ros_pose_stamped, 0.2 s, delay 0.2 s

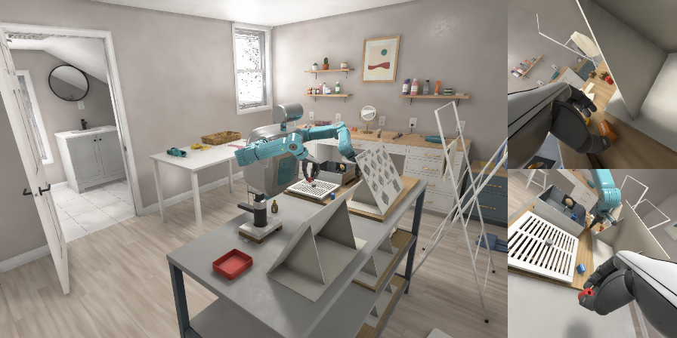R 536 -325 172, 0 0 -100, 40 92 0, 10, tips 16 31 124, 21 57 126, 4 55 126. L 613 126 76, 5 14 -99, -33 -93 -15, 50, tips 15 -14 124, 21 -79 125, 4 -79 125. Base. Camera 1250 -1462 665, -66 68 -32, 73 69 -4
right_pose: {position: {x: 0.5358, y: -0.3249, z: 0.1718}, orientation: {x: -0.202, y: -0.979, z: -0.002, w: 0.000}}
right_gripper: {position: 0.0096}
right_thumb: {thumb_x: 0.0155, thumb_y: 0.0314, thumb_z: 0.1242}
right_index: {index_x: 0.0212, index_y: 0.0568, index_z: 0.1255}
right_middle: {middle_x: 0.0039, middle_y: 0.0554, middle_z: 0.1256}
left_pose: {position: {x: 0.6128, y: 0.1264, z: 0.0758}, orientation: {x: -0.983, y: 0.166, z: -0.014, w: 0.075}}
left_gripper: {position: 0.0502}
left_thumb: {thumb_x: 0.0150, thumb_y: -0.0142, thumb_z: 0.1244}
left_index: {index_x: 0.0210, index_y: -0.0794, index_z: 0.1253}
left_middle: {middle_x: 0.0040, middle_y: -0.0793, middle_z: 0.1252}
base: {forward: 0.0000, left: 0.0000, turn_left: 0.000}

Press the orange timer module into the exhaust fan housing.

right_pose: {position: {x: 0.5362, y: -0.3249, z: 0.1715}, orientation: {x: -0.203, y: -0.979, z: -0.002, w: 0.000}}
right_gripper: {position: 0.0000}
right_thumb: {thumb_x: 0.0164, thumb_y: 0.0393, thumb_z: 0.1222}
right_index: {index_x: 0.0206, index_y: 0.0500, index_z: 0.1233}
right_middle: {middle_x: 0.0041, middle_y: 0.0536, middle_z: 0.1250}
left_pose: {position: {x: 0.6129, y: 0.1268, z: 0.0704}, orientation: {x: -0.983, y: 0.169, z: -0.012, w: 0.075}}
left_gripper: {position: 0.0470}
left_thumb: {thumb_x: 0.0150, thumb_y: -0.0172, thumb_z: 0.1244}
left_index: {index_x: 0.0211, index_y: -0.0764, index_z: 0.1253}
left_middle: {middle_x: 0.0040, middle_y: -0.0764, middle_z: 0.1252}
base: {forward: 0.0000, left: -0.0001, turn_left: 0.000}
